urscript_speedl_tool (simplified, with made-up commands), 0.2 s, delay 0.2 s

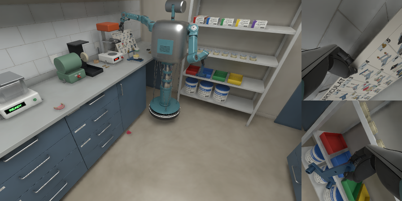R 692 723 1832, 28 96 10, 12 -13 98, 24, tips 15 26 124, 23 65 125, 6 65 125. L -399 418 2231, 14 95 -28, 82 -27 -50, 0, tips 14 -39 124, 22 -50 125, 2 -51 123. Base. Camera 1580, 0 58 81, 100 -1 0

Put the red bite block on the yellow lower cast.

right: speedl(in_tool([0.000, 0.000, 0.000, 0.00, 0.00, 0.00]), a=5)
right: rq_move(231)
right: set_thumb([0.000, 0.000, 0.000])
right: set_index([0.000, 0.000, 0.000])
right: set_middle([0.000, 0.000, 0.000])
left: speedl(in_tool([-0.001, 0.076, -0.005, 0.06, -0.03, -0.02]), a=5)
left: rq_move(255)
left: set_thumb([0.000, 0.000, 0.000])
left: set_index([0.000, 0.000, 0.000])
left: set_middle([0.000, 0.000, 0.000])
set_base([0.000, 0.000, 0.00])
